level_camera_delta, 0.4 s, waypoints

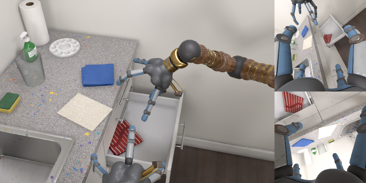R -8 842 885, -68 73 7, -73 -65 -21, 159, tips 0 -89 179, 146 0 157, 0 90 179, -146 0 157. L -36 819 525, 1 50 86, 99 10 -7, 195, tips 0 110 179, 110 0 179, 0 -110 179, -110 0 179. Camera 1418, -1 69 72, 100 1 0

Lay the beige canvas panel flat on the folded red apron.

R413528459529461477501t500500500i500500500m500500500r500500500 L500500500500500500500
